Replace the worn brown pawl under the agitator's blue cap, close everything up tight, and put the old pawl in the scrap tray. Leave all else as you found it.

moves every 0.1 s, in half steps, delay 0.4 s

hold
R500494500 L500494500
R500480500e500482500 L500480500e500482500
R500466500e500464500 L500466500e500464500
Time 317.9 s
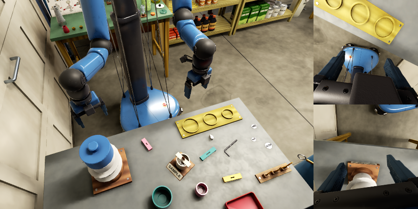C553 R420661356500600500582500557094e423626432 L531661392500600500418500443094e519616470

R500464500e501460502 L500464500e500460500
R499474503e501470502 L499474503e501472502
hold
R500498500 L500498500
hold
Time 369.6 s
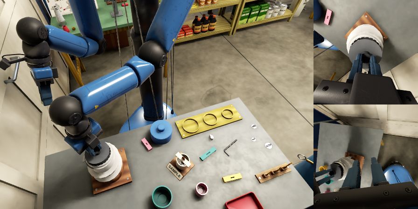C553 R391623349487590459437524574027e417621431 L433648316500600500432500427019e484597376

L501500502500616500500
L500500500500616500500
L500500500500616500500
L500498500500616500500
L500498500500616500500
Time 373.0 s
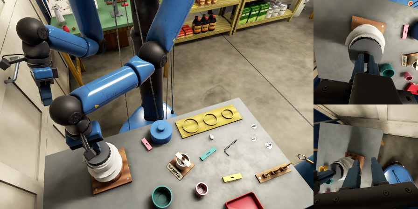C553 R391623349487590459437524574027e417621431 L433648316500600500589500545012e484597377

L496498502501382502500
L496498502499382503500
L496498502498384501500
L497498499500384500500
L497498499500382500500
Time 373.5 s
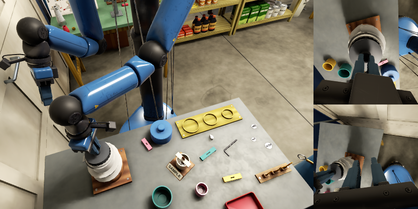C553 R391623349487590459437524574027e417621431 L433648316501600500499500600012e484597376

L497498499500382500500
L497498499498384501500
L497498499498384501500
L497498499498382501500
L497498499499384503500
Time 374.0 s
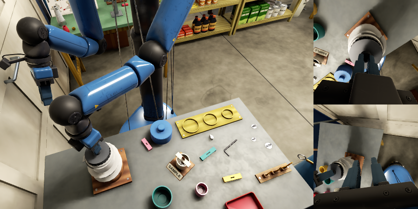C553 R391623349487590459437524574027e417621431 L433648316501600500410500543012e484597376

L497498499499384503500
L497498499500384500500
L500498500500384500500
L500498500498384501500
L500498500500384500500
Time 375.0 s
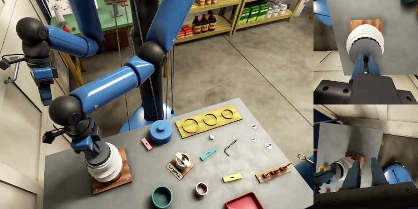C553 R391623349487590459437524574027e417621431 L433647316500600500521500402012e484597376

L501498502500500500500
L501500502
L502500499500508500500
L502500499500550500500
L500500500500594500500
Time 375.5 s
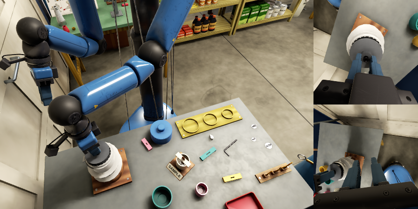C553 R391623349487590459437524574027e417621431 L433647316500600500559500419022e484596376

L501500502500612500500
L500500500500616500500
L500500500500616500500
L500498500500616500500
L501498502500616500500
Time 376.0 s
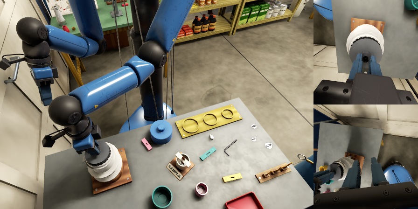C553 R391623349487590459437524574027e417621431 L433647316500600500514500401019e484597376

L500500500500616500500
L500500500500616500500
L500500500500616500500
L500500500500616500500
L500500500500616500500
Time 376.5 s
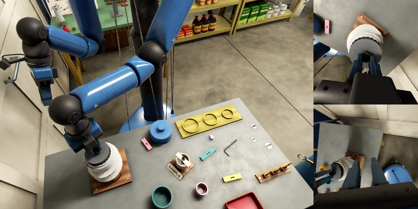C553 R391623349487590459437524574027e417621431 L433647316500600500424500435019e484597376

L501498502500616500500
L501498502500616500500
L500500500500616500500
L500500500500616500500
L500498500500616500500
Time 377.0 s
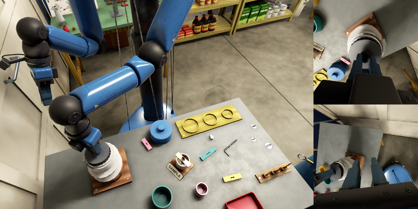C553 R391623349487590459437524574027e417621431 L433647316500600500413500549019e484597376

L500498500499616498500
L500500500499616498500
L500500500500616500500
L500500500500616500500
L500500500500616500500
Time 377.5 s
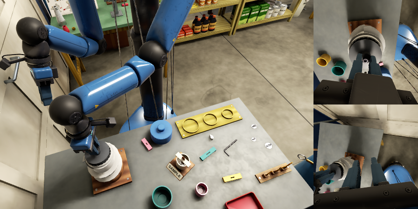C553 R391623349487590459437524574027e417621431 L433647316500600500506500600019e485597376

L501500502500616500500
L500498500500616500500
L500498500500616500500
L500498500500608500481
L501500502500566500500
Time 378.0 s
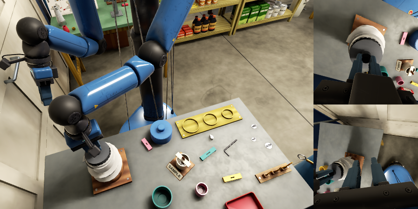C553 R391623349487590459437524574027e417621431 L433647316500600500592500539019e484597376

L501500502500522500500
L500500500500504500500
hold
hold
hold
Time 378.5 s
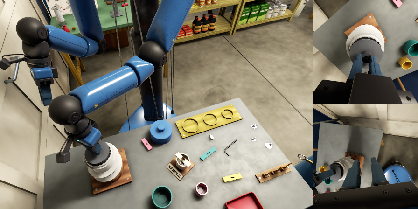C553 R391623349487590459437524574027e417621431 L433647316500600500590500456019e484597376

hold
L498500501500450500500
L498500501501400502500
L498500501501386502500
L498500501500384500500
L498500501500384500500
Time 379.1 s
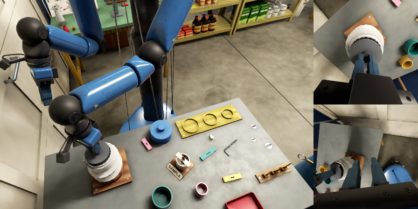C553 R391623349487590459437524574027e417621431 L433647316500600500592500460012e484597376

L498500501500384500500
L498500501500384500500
L498500501500384500500
L498500501500384500500
L498500501500384500500
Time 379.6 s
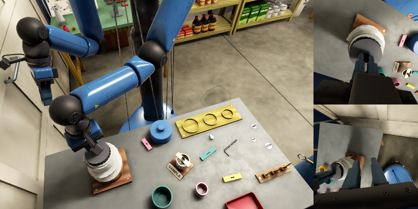C553 R391623349487590459437524574027e417621431 L433647316500600500577500564011e484597376

L498500501500384500500
L498500501500384500500
L498500501500384500500
L498500501500384500500
L498500501500382500500
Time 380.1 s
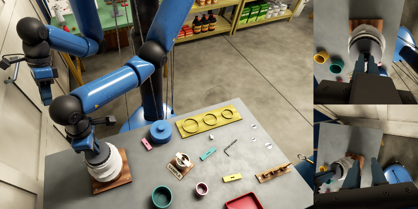C553 R391623349487590459437524574027e417621431 L433647316500600500477500597011e484597376

L498500501500384500500
L498500501500384500500
L498500501500384500500
L498500501500384500500
L498500501500384500500
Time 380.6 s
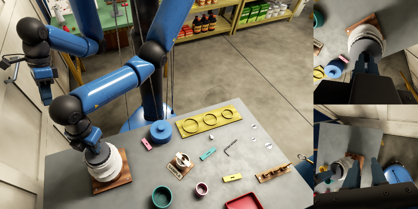C553 R391623349487590459437524574027e417621431 L433647316500600500402500522011e484597376

L498500501500384500500
L498500501500384500500
L498500501500384500500
L498500501500384500500
L498500501500384500500
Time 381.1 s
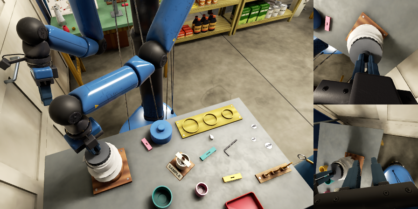C553 R391623349487590459437524574027e417621431 L433647316500600500437500422011e484597376

L498500501500392500510
L498500501500432500508
hold
hold
hold
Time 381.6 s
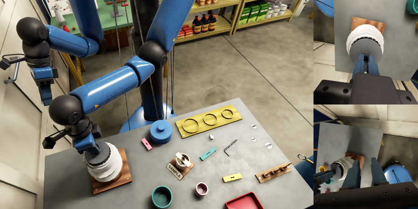C553 R391623349487590459437524574027e417621431 L433647316500600500542500409011e484597376

L500498500500500500500
L500498500500508500500
L502500499500550500500
L502500499500594500500
L500500500500612500500
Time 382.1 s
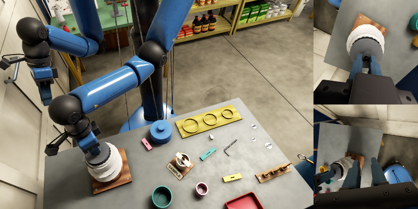C553 R391623349487590459437524574027e417621431 L433647316500600500559500419019e484597376

L501498502500616500500
L501498502500616500500
L500500500500616500500
L500500500500616500500
L500500500500616500500
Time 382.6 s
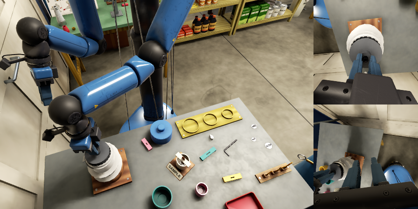C553 R391623349487590459437524574027e417621431 L433647316500600500492500400019e484597376

L500500500500616500500
L500500500500616500500
L500498500500616500500
L500498500500616500500
L500500500500616500500
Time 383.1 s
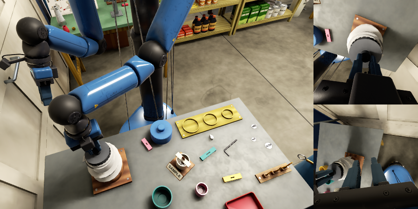C553 R391623349487590459437524574027e417621431 L433647316500600500407500463019e484597376

L501500502500616500500
L501500502500616500500
L500500500500616500500
L500500500500616500500
L500498500500616500500
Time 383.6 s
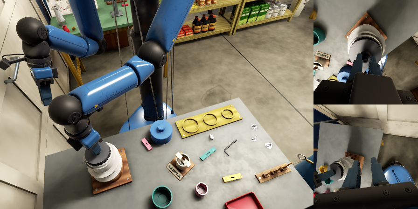C553 R391623349487590459437524574027e417621431 L433647316500600500426500567019e484597376

L500498500500616500500
L500500500500616500500
L500500500500616500500
L500498500498616501500
L501498502498616501500
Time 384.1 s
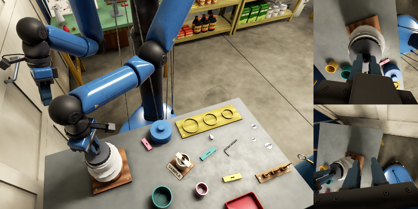C553 R391623349487590459437524574027e417621431 L433647316500600500528500596019e484597376

L501500502500616500500
L500500500500616500500
L500500500500608500481
L500500500500566500500
L500500500500524500500
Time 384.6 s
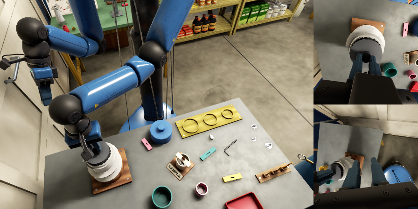C553 R391623349487590459437524574027e417621431 L433647316500600500598500517019e485597376

hold
hold
hold
hold
hold
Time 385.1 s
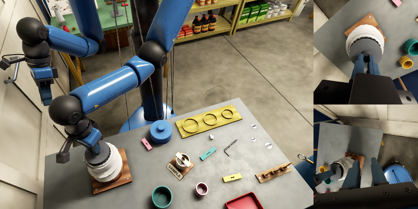C553 R391623349487590459437524574027e417621431 L433647316500600500589500455012e484597376

L498498501500450500500
L498498501500400500500
L498498501500384500500
L498498501500384500500
L498498501500384500500
L498498501500382500500
L498498501500382500500
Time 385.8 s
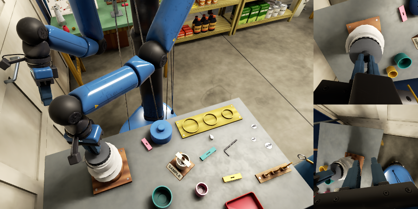C553 R391623349487590459437524574027e417621431 L433647316500600500600500502012e484597376

L498498501500382500500
L498498501500384500500
L498498501500384500500
L498498501500382500500
L498498501500382500500
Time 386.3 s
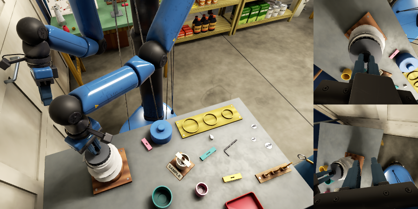C553 R391623349487590459437524574027e417621431 L433647316500600500542500591012e484597376

L498498501500384500500
L498498501500384500500
L498498501500384500500
L497498499498384501500
L497498499498384501500
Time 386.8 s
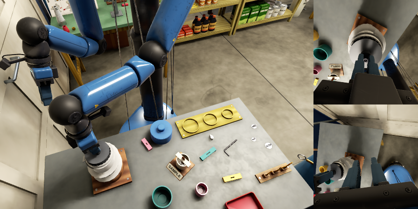C553 R391623349487590459437524574027e417621431 L433647316500600500437500577012e484597376

L498498501500384500500
L498498501500384500500
L498498501500384500500
L498498501500384500500
L498498501500384500500
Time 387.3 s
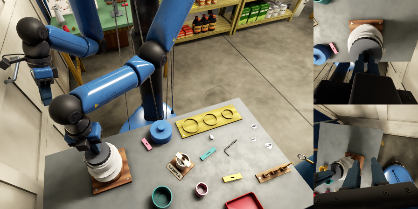C553 R391623349487590459437524574027e417621431 L433647316500600500403500477012e484597376

L498498501500384500500
L498498501498384501500
L498498501498384501500
L498498501500392500510
L498498501500434500507
